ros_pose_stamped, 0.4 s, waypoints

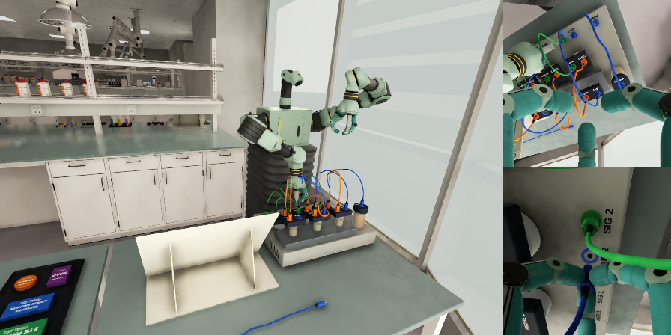R 369 -102 107, 9 6 -99, -86 50 -5, 8, tips 0 -11 132, 10 6 132, -12 6 131. L 416 74 452, 0 -8 -100, -3 100 -8, 30, tips 0 23 132, 20 -11 133, -20 -12 133. Base. Camera 1251 -738 658, -86 38 -33, 40 92 4
right_pose: {position: {x: 0.3688, y: -0.1017, z: 0.1070}, orientation: {x: -0.499, y: 0.865, z: 0.002, w: 0.055}}
right_gripper: {position: 0.0080}
right_thumb: {thumb_x: 0.0000, thumb_y: -0.0115, thumb_z: 0.1315}
right_index: {index_x: 0.0097, index_y: 0.0056, index_z: 0.1315}
right_middle: {middle_x: -0.0117, middle_y: 0.0062, middle_z: 0.1313}
left_pose: {position: {x: 0.4164, y: 0.0739, z: 0.4515}, orientation: {x: -0.015, y: 0.999, z: -0.042, w: 0.001}}
left_gripper: {position: 0.0296}
left_thumb: {thumb_x: 0.0000, thumb_y: 0.0231, thumb_z: 0.1324}
left_index: {index_x: 0.0196, index_y: -0.0112, index_z: 0.1328}
left_middle: {middle_x: -0.0197, middle_y: -0.0115, middle_z: 0.1326}
base: {forward: 0.0000, left: 0.0000, turn_left: 0.000}

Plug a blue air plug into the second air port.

right_pose: {position: {x: 0.3695, y: -0.1026, z: 0.0943}, orientation: {x: -0.498, y: 0.865, z: 0.002, w: 0.055}}
right_gripper: {position: 0.0000}
right_thumb: {thumb_x: -0.0010, thumb_y: -0.0014, thumb_z: 0.1254}
right_index: {index_x: -0.0060, index_y: -0.0014, index_z: 0.1177}
right_middle: {middle_x: 0.0053, middle_y: -0.0057, middle_z: 0.1163}
left_pose: {position: {x: 0.4164, y: 0.0738, z: 0.4515}, orientation: {x: -0.015, y: 0.999, z: -0.041, w: 0.001}}
left_gripper: {position: 0.0295}
left_thumb: {thumb_x: 0.0000, thumb_y: 0.0230, thumb_z: 0.1324}
left_index: {index_x: 0.0196, index_y: -0.0111, index_z: 0.1329}
left_middle: {middle_x: -0.0196, middle_y: -0.0114, middle_z: 0.1327}
base: {forward: 0.0000, left: -0.0001, turn_left: 0.000}
